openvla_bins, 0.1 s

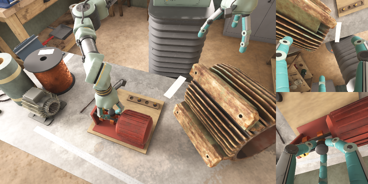R -114 85 714, 5 61 79, 28 75 -60, 30, tips 0 -23 147, 22 4 146, -17 15 147. L 303 -197 575, 5 61 79, -99 -10 14, 142, tips 0 82 147, 71 -41 147, -71 -41 147. Camera 768, -5 -61 -79

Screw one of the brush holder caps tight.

128 123 122 128 121 119 59 128 125 128 130 130 128 125 129 128 128 128 128 128 128 128 255 128 128 128 128 128 128 128 128 128
